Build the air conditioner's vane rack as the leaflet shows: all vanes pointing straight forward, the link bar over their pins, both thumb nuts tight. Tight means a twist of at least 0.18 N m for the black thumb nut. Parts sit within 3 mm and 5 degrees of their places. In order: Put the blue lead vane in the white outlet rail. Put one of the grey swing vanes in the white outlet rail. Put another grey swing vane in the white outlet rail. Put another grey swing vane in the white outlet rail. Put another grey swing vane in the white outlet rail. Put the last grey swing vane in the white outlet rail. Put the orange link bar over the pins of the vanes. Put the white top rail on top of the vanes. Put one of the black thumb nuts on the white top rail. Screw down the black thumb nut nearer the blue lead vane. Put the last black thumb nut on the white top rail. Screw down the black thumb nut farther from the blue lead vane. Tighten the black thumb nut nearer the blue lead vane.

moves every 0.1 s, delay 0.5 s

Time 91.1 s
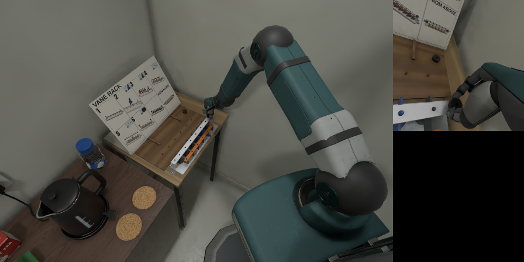C552 R519700431495600496473503596008t513530623i517562625m506545563e548570366

Rt499497500i500502500
Rt499496500i500503500
Rt500493500i499507500m500499504
R500500499t501494500i499508500m500500506
Rt502497500i499504500m500500506
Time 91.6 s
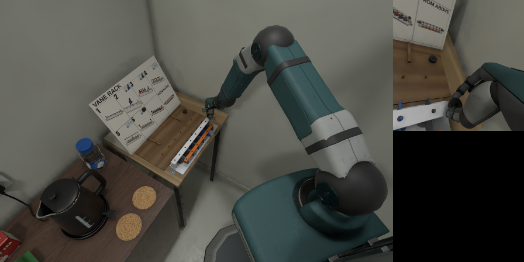C552 R519700431491600495477503597009t514530624i517562625m506545563e549570366

Ri499500500m500500506
Rm500499505
hold
R499499500502495497500
R499499499505490494500
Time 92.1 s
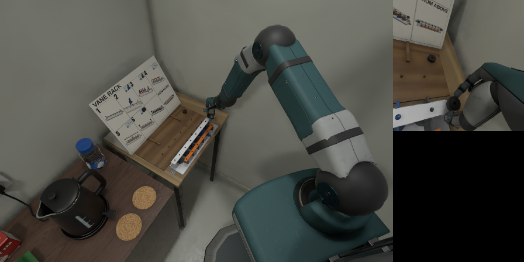C552 R519700431491600495478503597020t514522624i516571625m506544567e549570366

R499500499507487493500
R499500499507486492500
R499500499507486492500
R499500498507487492500
R498501498507487492500
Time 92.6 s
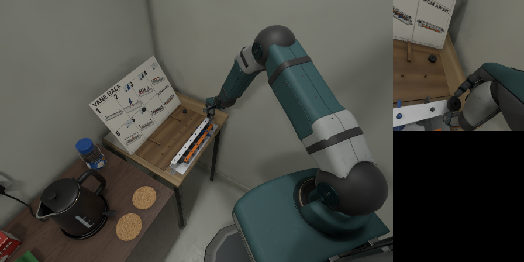C552 R519700431493600496475502597021t515522624i516571625m506543573e549569366

R498501498507487492500
R499501498507487491500
R499500498507487491500
R499500498508487491500
R499501498508488491500
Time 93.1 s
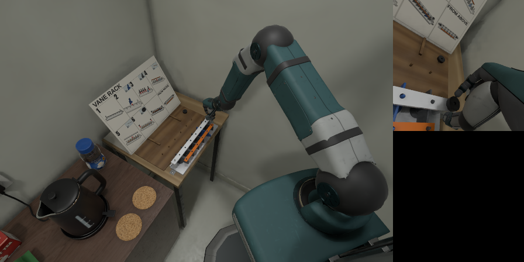C552 R519700430507599509451495587021t515522624i516571625m506543574e547569366

R499501498507488491500
R499501498508488491500
R499501498508488491500
R499501498508488491500
R499501499508488491500
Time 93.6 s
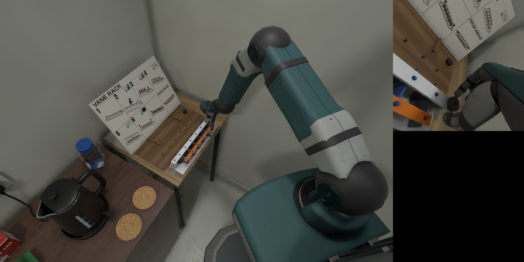C552 R519700430519594527430494571021t515522624i516571625m506543574e546570365

R500501499508489491500
R500500499505493494500
R500500499
hold
R500500500500500500500
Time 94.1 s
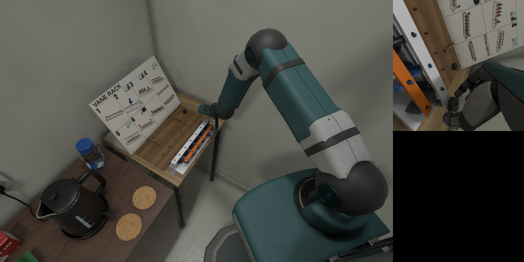C552 R519700430527585545415499552021t515522624i516571625m506543574e544571365

Rt500502500i500498500
Rt500504500i500496500
hold
Rt500503501i500496500
Rt500503501i500496500
Rt500503500i500496500
Rt500505500i500496500
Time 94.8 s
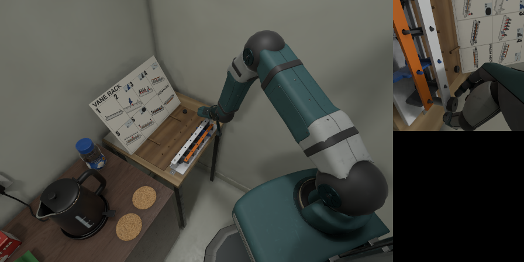C552 R519700430529579555410503543020t515522624i516571625m506543574e543572365

Rt500505499i500497499
Rt502520494i503482494m500500498
Rt503533486i505469485m500500497
Rt504539482i506464481m500500497
R500500500495504502500t504537482i506464481m500500497
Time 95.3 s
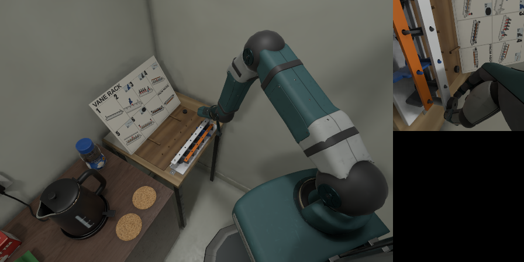C552 R519700430529579555410503543012t515527625i516565625m506543574e543572365

R500499501490509505500t504538482m500500497
R499499502488511507500t504537482m500500497
R499499502489512507500i507464481m500500497
R501499503490512507500
R501499503490513507500m500500497
R501499502491512507500
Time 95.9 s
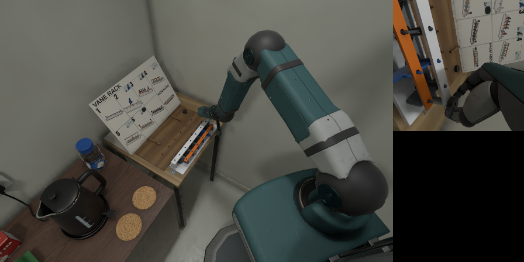C552 R519700430529581552411503545008t516530624i516563625m507543570e544572365

R501499502492512507500
R502499502493512507500t510538481m500501498
R502499503494512507500
R503499502494512507500
R503499502494512507500
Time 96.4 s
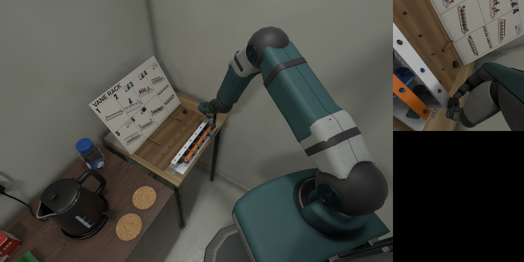C552 R519700430526593527423503563008t512530624i516562625m507543566e545570365

R503499502495512507500t513539481i506467483m500501500
R504499502495512507500
R504499502495512507500
R504499501496512507500
R504499501497512507500t515539481
